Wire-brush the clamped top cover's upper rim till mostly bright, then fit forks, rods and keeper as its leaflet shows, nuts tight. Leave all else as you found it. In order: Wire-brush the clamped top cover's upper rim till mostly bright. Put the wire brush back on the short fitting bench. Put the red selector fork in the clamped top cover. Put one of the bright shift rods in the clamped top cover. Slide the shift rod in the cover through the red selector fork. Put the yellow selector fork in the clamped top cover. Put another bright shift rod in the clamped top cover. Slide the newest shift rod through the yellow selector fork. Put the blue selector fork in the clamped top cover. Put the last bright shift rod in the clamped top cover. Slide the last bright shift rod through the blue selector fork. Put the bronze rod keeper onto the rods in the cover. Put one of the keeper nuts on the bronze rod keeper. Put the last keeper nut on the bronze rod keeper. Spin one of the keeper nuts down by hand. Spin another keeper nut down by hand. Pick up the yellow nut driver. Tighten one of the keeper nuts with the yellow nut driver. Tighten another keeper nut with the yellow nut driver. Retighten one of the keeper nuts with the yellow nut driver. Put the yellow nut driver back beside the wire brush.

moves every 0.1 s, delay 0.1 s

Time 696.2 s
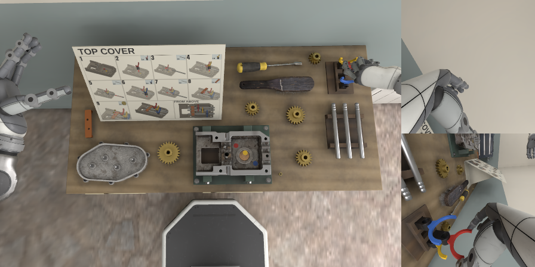C580 R621726347499564577400500498041t512510634i516588635m507548568r489546561e654678228 L426635306579491561561497421104t509510633i525388635m507387635r489387631e359638182

R479460483500489500500t500522498
R467475476500483500500t500522498
R459488471500478501500t500523498i502478497
R456494469500476501500t500523497
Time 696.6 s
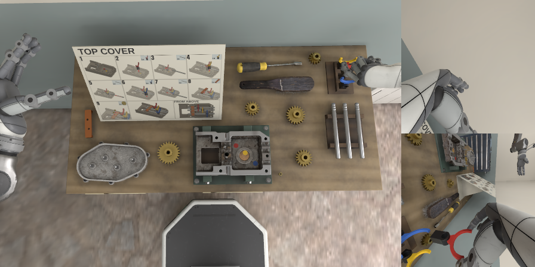C580 R610712340486564575402501480042t512510634i516587635m507548568r489546561e659669227 L426635306579491561561497421104t509510633i525388635m507387635r489387631e359638182

R455496469500476501500t500523497
R455498469500476501500t501523497
R455499469500476501500t501522497
R455500469500476500500t501522497
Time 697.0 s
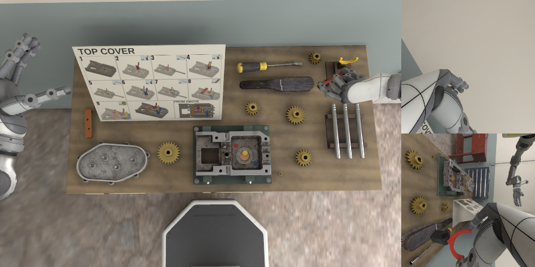C580 R593711328464564568412501453041t512510634i516588636m507548568r489546561e658669228 L426635306579491561561497421104t509510633i525388635m507387635r489387631e359638182

R454500469499476500500t501522498
R454500470499476500500t501522498
R455502470499476501500t501522498
R454503470500476501500t501523498
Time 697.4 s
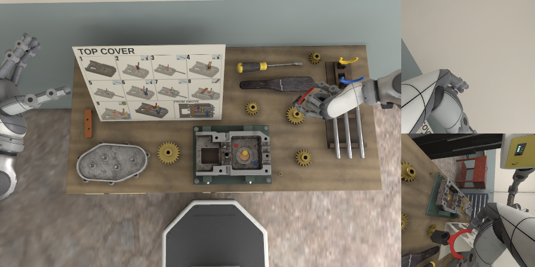C580 R571711314442564550435501424041t512510634i517588636m507548568r489546561e654672234 L426635306579491561561497421104t509510633i525388635m507387635r489387631e359638182

R454503470500476500500t501523498
R454504470500476500500t501523497
R454506470499477500500t501523497
R455507471499477500500t501523497
